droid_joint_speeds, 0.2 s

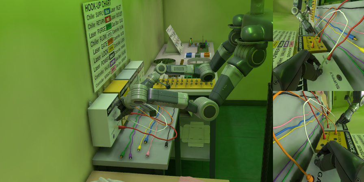R joints 18 42 -45 66 57 -50 -93, 654 -45 87, 69 2 -72, -2 100 0, 0, tips 15 37 124, 16 58 126, 7 45 63, -10 43 56, -22 42 51. L joints 31 50 -9 57 58 -84 -122, 654 316 154, 68 0 -73, 0 100 0, 0, tips 14 -36 123, 16 -57 125, 6 -45 63, -10 -43 56, -22 -42 51. Torso joints 647. Base. Camera 267 1499 730, 23 -91 -34, -97 -21 -8

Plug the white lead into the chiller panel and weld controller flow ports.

[-0.05, 0.07, 0.03, -0.15, 0.09, 0.03, -0.09, 1.00, 0.007, 0.001, -0.003, 0.000, 0.000, 0.000, 0.000, 0.000, 0.000, 0.000, 0.000, 0.000, 0.000, 0.000, 0.000, -0.03, 0.07, 0.00, -0.16, 0.01, 0.05, -0.06, 1.00, 0.000, 0.000, 0.000, 0.000, 0.000, 0.000, 0.000, 0.000, 0.000, 0.000, 0.000, 0.000, 0.000, 0.000, 0.000, 0.000, 0.000, 0.000, 0.00]
